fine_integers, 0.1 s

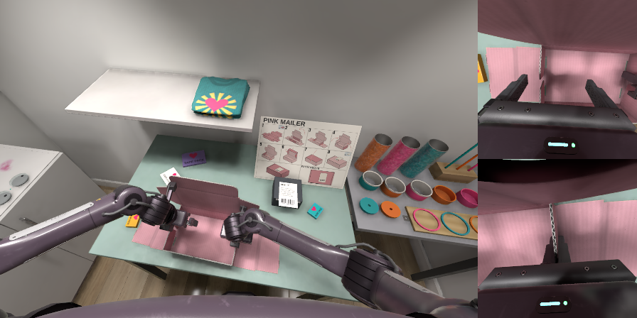R 381 11 16, 18 -3 -98, -19 -98 -1, 3. L 407 223 117, 26 -6 -96, -21 -98 1, 108. Base. Camera 125 2 835, 62 1 -78, 2 -100 0
38069,1086,1632,31046,-2957,2785,263,40697,22303,11668,30643,-3197,4088,10816,0,0,0

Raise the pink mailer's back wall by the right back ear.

38168,845,305,31105,-2960,2684,0,41148,27439,11796,30444,-3695,4069,11000,4,-10,-4
